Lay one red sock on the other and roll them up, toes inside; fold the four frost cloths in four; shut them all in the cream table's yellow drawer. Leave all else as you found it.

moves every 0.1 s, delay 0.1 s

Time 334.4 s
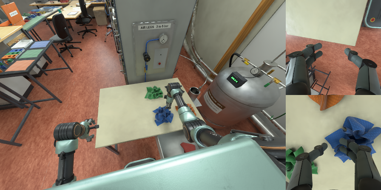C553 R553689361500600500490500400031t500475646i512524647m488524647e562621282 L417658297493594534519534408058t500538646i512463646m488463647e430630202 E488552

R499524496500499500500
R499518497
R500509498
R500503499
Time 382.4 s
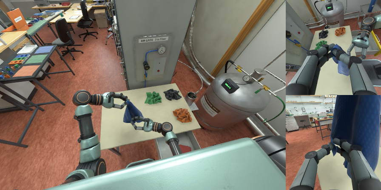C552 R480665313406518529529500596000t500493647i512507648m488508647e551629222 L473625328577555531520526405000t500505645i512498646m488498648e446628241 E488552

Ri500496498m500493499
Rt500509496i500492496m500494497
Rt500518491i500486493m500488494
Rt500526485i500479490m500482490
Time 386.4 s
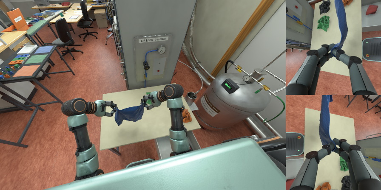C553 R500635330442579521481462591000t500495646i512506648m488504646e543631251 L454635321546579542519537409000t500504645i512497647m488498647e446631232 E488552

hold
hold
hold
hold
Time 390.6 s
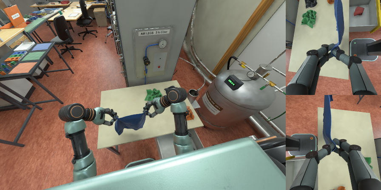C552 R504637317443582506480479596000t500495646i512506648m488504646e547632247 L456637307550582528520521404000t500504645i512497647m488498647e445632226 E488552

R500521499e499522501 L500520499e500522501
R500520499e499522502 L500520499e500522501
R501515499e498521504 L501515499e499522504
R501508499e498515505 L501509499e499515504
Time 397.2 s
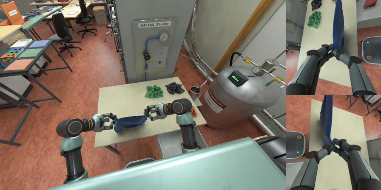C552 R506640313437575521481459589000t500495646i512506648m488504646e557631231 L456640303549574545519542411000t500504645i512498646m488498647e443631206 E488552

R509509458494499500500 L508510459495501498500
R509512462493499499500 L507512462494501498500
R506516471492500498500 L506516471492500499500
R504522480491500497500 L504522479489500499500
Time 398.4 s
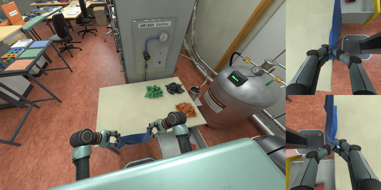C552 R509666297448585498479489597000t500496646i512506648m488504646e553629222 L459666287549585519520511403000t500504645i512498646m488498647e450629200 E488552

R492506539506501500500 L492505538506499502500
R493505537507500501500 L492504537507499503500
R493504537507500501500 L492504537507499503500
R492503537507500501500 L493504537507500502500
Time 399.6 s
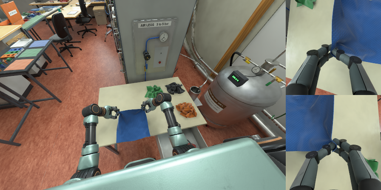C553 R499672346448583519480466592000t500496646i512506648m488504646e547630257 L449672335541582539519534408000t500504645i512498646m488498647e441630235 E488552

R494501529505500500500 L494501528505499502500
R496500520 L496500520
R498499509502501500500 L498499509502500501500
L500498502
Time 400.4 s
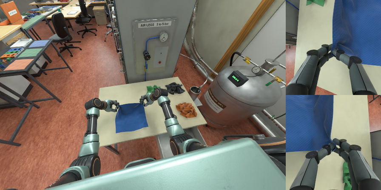C553 R497673359447581526481459589000t500496646i512506648m488504646e545628266 L446673349539581545519541411000t500504645i512498646m488498647e439627244 E488552

hold
hold
R501499493501500499500 L501499492501499501500
R502500486502500498500 L502500485501498503500
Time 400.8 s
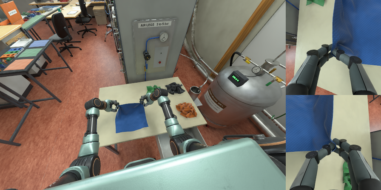C553 R497673359447581526481459589000t500496646i512506648m488504646e545628266 L446673349539581545519541411000t500504645i512498646m488498647e439627244 E488552

R503501478503501497500 L503501478501498504500
R504502475503502497500 L504502475501498505500
R504503474503502497500 L504503474502498505500
R503504474503501498500 L504504474502498504500
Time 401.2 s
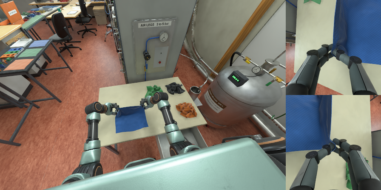C553 R498674352450582529481457588000t500496646i512506648m488504646e544630257 L447674342534582547519543412000t500504645i512498646m488498647e444630236 E488552

R503506474504500500500 L504506474503498503500
R503507474504499501500 L503507475503499502500
R504508474504499501500 L503508474504500502500
R504508475504500502500 L503508475504500502500
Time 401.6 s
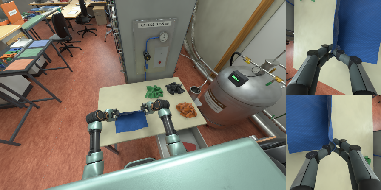C553 R499676342451581533481453586000t500496646i512506648m488504646e543631244 L449676332529581550519547414000t500504645i512498646m488498647e449631224 E488552

R504510476504500502500 L504510475504499502500
R504511476504500502500 L504511477504499502500
R504513477504500501500 L504513477505500502500
R504515478504500501500 L504514478505500501500
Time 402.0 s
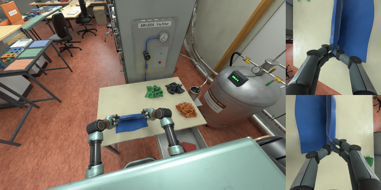C552 R500680333449578537482448583000t500496646i512506648m488504646e545631233 L450680322526579555518552417000t500504645i512498646m488498647e453631212 E488552

R504517480505499501500 L504516479504500501500
R504517482504500501500 L504517482504500501500
R503514486503500501500 L503515487503500501500
R502510491 L502511491
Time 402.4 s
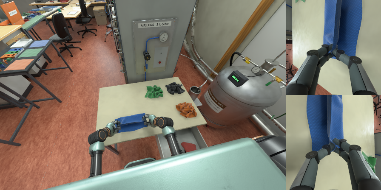C552 R502687325448575542482443580000t500496646i512506648m488504646e547630224 L451687315525576560517558420000t500504645i512498646m488498647e455629203 E488552

R502506495501500500500 L501506495501500500500
hold
hold
hold
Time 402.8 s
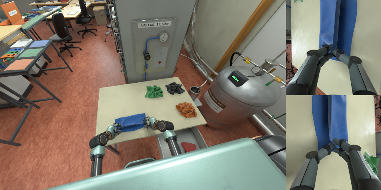C552 R503690322448574543483441579000t500496646i512506648m488504646e548629221 L452690312525575561517559421000t500504645i512498646m488498647e455629201 E488552

hold
hold
hold
L501499500
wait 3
R500502499503500501500 L500502499503500501500
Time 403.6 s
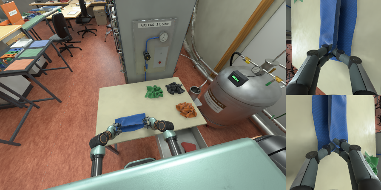C552 R503690322448574543483442579000t500496646i512506648m488504646e548629221 L452690312525575561517559421000t500504645i512498646m488498647e455629201 E488552

R500505498506499501500 L500505498505500501500
R500509497508499502500 L501508497508500501500
R501509497509500503500 L501509497510501502500
R501508497508500502500 L500508497509501502500
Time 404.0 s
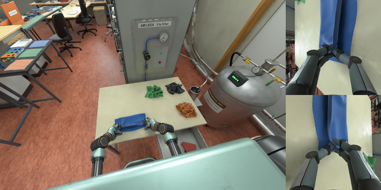C552 R502693322446569548483435574000t500496646i512506648m488504646e549629220 L452692312524570567516565426000t500504645i512498646m488498647e455628199 E488552

R501506498506500501500 L500506497506500501500
R500502499504500501500
hold
hold
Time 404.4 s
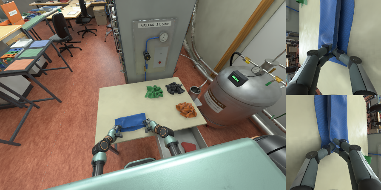C552 R503695322445564553485429569000t500496646i512506648m488504646e550628218 L452695312523566572515571431000t500504645i512498646m488498647e454628197 E488552

hold
hold
hold
R500499500
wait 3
R500497499494499499500t500521487i500481490m500486492 L500497499495500499500t500481488i500513492m500517490
R500494498488499498500t500503495i500497496m500501497 L500494497489501497500t500498496i500497498m500500496
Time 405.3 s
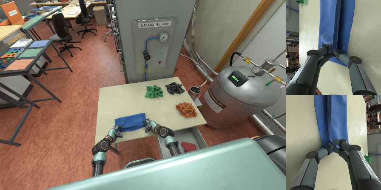C552 R503695322445564553485429569000t500496646i512506648m488504646e550628218 L452695311523566572515570430000t500504645i512498646m488498647e455628197 E488552

R501494498484500497500t500482499i500516499m500518500 L500494498485501496500t500518500i500479500m500481499
R501497497483500497500t500477500i500518499m500523501 L500497498484500496500t500522501i500479501m500474500
R500498498484500497500t500474501i500524500m500525501 L500499498483500497500t500527502i500475501m500473500
R501499497484500496500t500486500i500514500m500514500 L500499497483500497500t500514501i500486501m500486500
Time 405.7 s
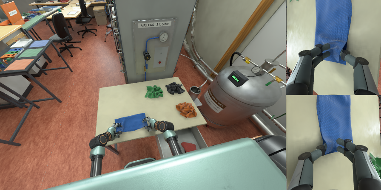C552 R503693321447576537482447583024t500479645i512519646m488520646e550629222 L452693310527578557518554418024t500521645i512481646m488480647e454629201 E488552

R501499497483500496500t500494500i500507500m500506500 L500499497483500496500i500493500m500495500
R500500497482500496500m500501500 L501501497483500496500
R500501498483500496500t500499501 L501501498483500496500t500503500
R500501498484500496500 L501501498483500497500t500502500
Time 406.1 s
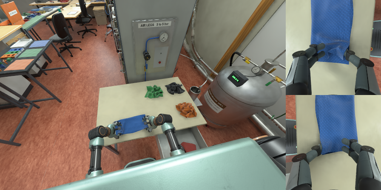C552 R503693319452586518480469593043t500469645i512529646m488530646e548631231 L453694309532588536520531407042t500530645i512471646m488470646e451631209 E488552

R501501497484500497500t500501500 L500501497484500497500t500501500
R501500497485500497500t500501500 L501500497485500497500t500499500
R501499497487500497500 L501500497487500497500
R501498498488500497500 L500499498489500497500t500498500i500501500m500502500
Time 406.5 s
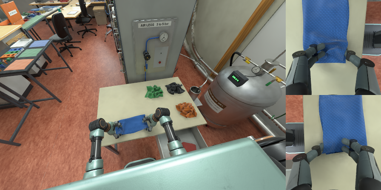C553 R503694318456590499479491597042t500470645i512529646m488530646e546632240 L453694307536592516521509403043t500531645i512471646m488471646e449632219 E488552

R500498499491500498500 L500498498491500498500t500495499i500504499m500505499
R500498500494500499500 L500497499494500499500t500493499i500506499m500506499
Lt500495499
L500499499499501500500t500498500m500502500
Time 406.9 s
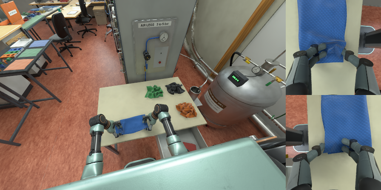C553 R504694317458590488479503598042t500470645i512529646m488530646e546631247 L453694307538592506521497402034t500526644i512475646m488475646e447631225 E488552

hold
L500499500500500500500i500500501
R500499499 Lt500501501
Rt500495500i500505500m500504500
R500499498t500490500i500510500m500510500 L501500498t500504501i500496501m500496501
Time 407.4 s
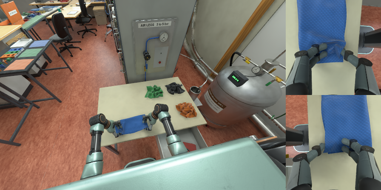C552 R504694317458590488479503598042t500470645i512529646m488530646e546631247 L453694307538592505521497402032t500525645i512476646m488476646e446631226 E488552

R501500496 L501500496t500510500i500490500m500490501
R501500495m500506500 L501500495t500513500i500486500m500486501
R501499495 L501499495t500511500i500488500m500488500
R501499496 L501499495i500493500
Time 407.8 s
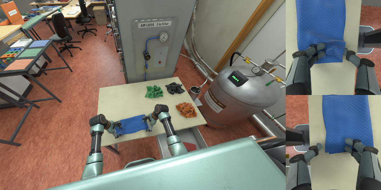C553 R504694316458590488479503598060t500461645i512538646m488538646e546632246 L453694306538592505521497402049t500534645i512468647m488468647e447631225 E488552

R501499496 L501499496
R501499497 L501499497
R500499497 L501499498
L500499498
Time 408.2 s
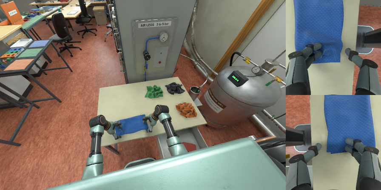C552 R504694315458590488479503598061t500460645i512539646m488539646e546632245 L453694305538592505521497402062t500540646i512461647m488461647e447632224 E488552

hold
hold
hold
L497489499
L493478499
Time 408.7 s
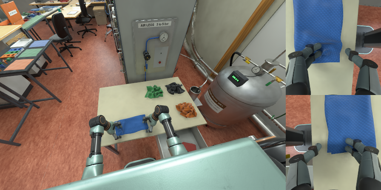C552 R504694315458590488479503598061t500460645i512539646m488539646e546632244 L453694304538592505521497402062t500540646i512461647m488461647e447632224 E488552

L488468499
L486463499
L488467500
L492477500
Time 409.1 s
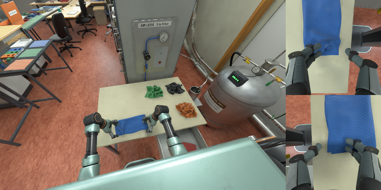C552 R504694315458590488479503598061t500460645i512539646m488539646e546632245 L449683304538592505521497402062t500540646i512461647m488461647e444632223 E488552

L496488499
L499495499
hold
L501499499
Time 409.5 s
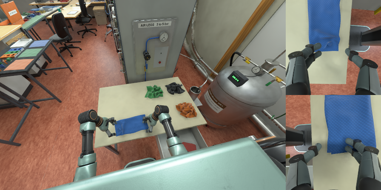C553 R504694315458590488479503598061t500460645i512539646m488539646e546632244 L447676304538592505521497402062t500540646i512461647m488461647e442632224 E488552

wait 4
L501500498
hold
L500499499
hold
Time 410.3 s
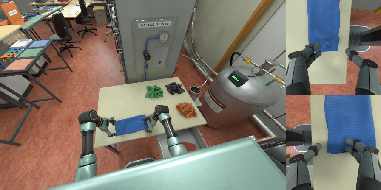C552 R504694315458590488479503598061t500460645i512539646m488539646e546632245 L447677304538592505521497402062t500540646i512461647m488461647e442632224 E488552

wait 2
R503500500500499499500
R507500501501499496500
R513500503502500492500
R519499504502500489500
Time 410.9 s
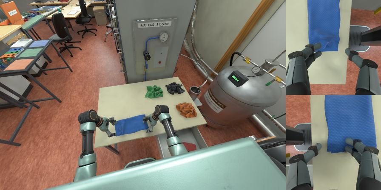C552 R505694315460591488478503598061t500460645i512539646m488539646e546632245 L447676304538592505521497402062t500540646i512461647m488461647e442632224 E488552

R525500505503500486500
R529500507504499484500
R532500507503499483500
R533499508501499482500
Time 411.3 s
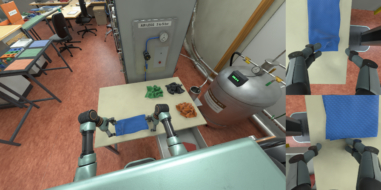C553 R515694317477597492479503598061t500460645i512539646m488539646e545632245 L447677304538592505521497402062t500540646i512461647m488461647e442632224 E488552

R532499508500499484500
R531500508500499487500
R527500507501500492500
R521499505
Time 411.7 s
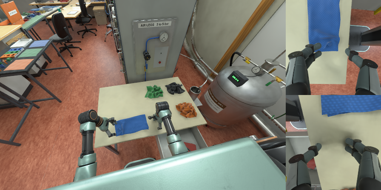C553 R529695321499600492478507597061t500460645i512539646m488539646e547631248 L447677304538592505521497402062t500540646i512461647m488461647e442632224 E488552

R514499502
hold
hold
hold
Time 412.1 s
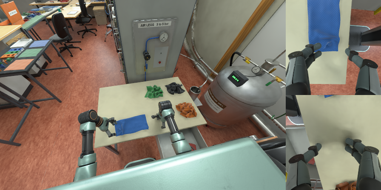C553 R535695323502600493479507598061t500460645i512539646m488539646e550632249 L447676304538592505521497402062t500540646i512461647m488461647e442632224 E488552

hold
hold
R501498499500504500500
R501497499500509500500
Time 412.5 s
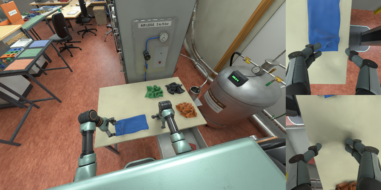C553 R535695323502600493479507598061t500460645i512539646m488539646e550632249 L447677304538592505521497402062t500540646i512461647m488461647e442632224 E488552

R500497500500515500500
R500497500500518500500
R500496500500519500500
R500495499500519500500
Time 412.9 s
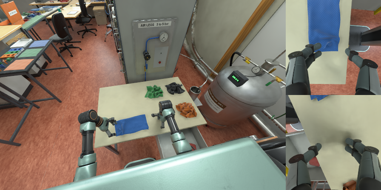C553 R535694323501600493497507600061t500460645i512539646m488539646e551632249 L447676304538592505521497402062t500540646i512461647m488461647e442632224 E488552

R499496499500519500500
R499496499501519500500
R500496499501519500500
R500496499500520500500
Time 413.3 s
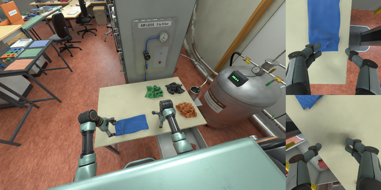C553 R534692323499600493524507597061t500460645i512539646m488539646e552632249 L447676304538592505521497402062t500540646i512461647m488461647e442632224 E488552

R500496500500519500500
R499496501500519500500
R499497500500519500500
R499497500500519500500
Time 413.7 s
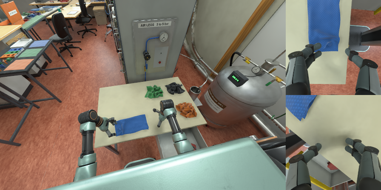C553 R534691323497600494550507587061t500460645i512539646m488539646e553632249 L447676304538592505521497402062t500540646i512461647m488461647e442632224 E488552

R500497499500520500500
R499496500501519500500
R499496500501519500500
R499497500500519500500
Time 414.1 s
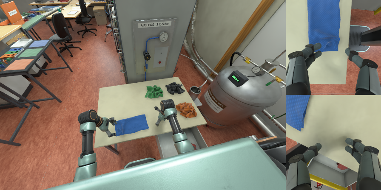C553 R534690323496600495571507570061t500460645i512539646m488539646e553632248 L447676304538592505521497402062t500540646i512461647m488461647e442632224 E488552

R499498500500518500500
R499497500500515500500
R499497500500502500500
R499497501500489500500
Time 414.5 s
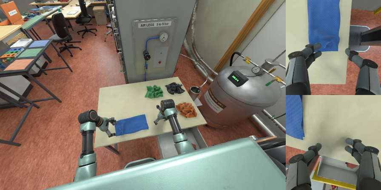C553 R533689324495600496586507550061t500460645i512539646m488539646e553632248 L447677304538592505521497402062t500540646i512461647m488461647e442632224 E488552

R498498501500482500500
R498498502500481500500
R498498502500480500500
R498497502500480500500
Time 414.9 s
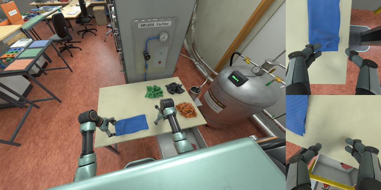C553 R533689325495600495575507566061t500460645i512539646m488539646e552632249 L447676304538592505521497402062t500540646i512461647m488461647e442632224 E488552

R498497503500480500500
R497497504500481500500
R497498504500481500500
R497498503500481500500
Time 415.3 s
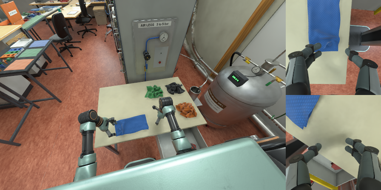C553 R532688326497600494554507584061t500460645i512539646m488539646e550631252 L447676304538592505521497402062t500540646i512461647m488461647e442632224 E488552

R497498504500481500500
R497497505500481500500
R497498505500481500500
R497498504500481500500
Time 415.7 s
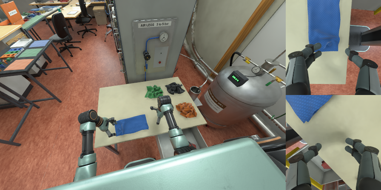C553 R531687328499600493529507595061t500460645i512539646m488539646e548631254 L447676304538592505521497402062t500540646i512461647m488461647e442632224 E488552

R496498505500481500500
R496498506500481500500
R496499505500481500500
R497498505500481500500
